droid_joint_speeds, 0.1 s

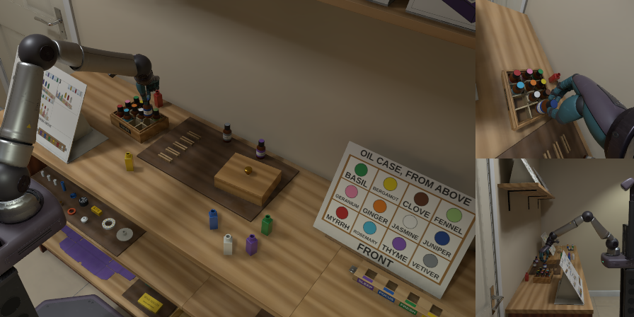R joints -18 44 -24 79 -120 -43 105, 674 104 154, -1 -1 -100, 78 63 -1, 13, tips 14 31 124, 24 59 125, 7 60 125, -10 43 56, -22 42 51. Torso joints 724. Base. Camera -330 -1042 1207, 60 43 -67, 59 -80 2

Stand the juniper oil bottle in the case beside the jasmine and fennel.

[0.07, 0.13, 0.11, 0.06, 0.17, 0.15, -0.23, 1.00, 0.000, 0.000, 0.000, 0.000, 0.000, 0.000, 0.000, 0.000, 0.000, 0.000, 0.000, 0.000, 0.000, 0.000, 0.000, 0.000, 0.000, 0.000, 0.00]
